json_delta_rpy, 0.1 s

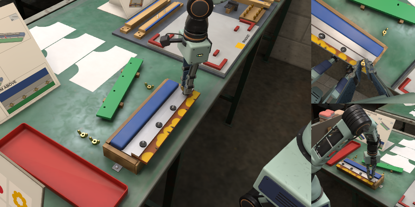R 452 17 916, -1 0 -100, 91 -40 0, 14. Base. Camera 12 571 1520, 51 -49 -70, -65 -75 5

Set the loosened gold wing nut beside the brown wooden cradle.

{"arm": {"position": {"x": -0.2, "y": -0.2, "z": 0.3}, "rotation": {"roll": 0.1, "pitch": -0.2, "yaw": 12.7}, "grip": 0.00}}
